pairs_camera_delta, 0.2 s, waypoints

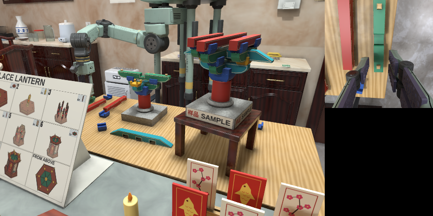R -376 -87 1124, 2 92 39, -93 -12 35, 33. Base. Camera 421, -2 -92 -39

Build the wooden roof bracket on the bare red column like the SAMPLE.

position x=+0 y=+0 z=+0 rotation rx=-0.1 ry=+0.0 rz=+0.3
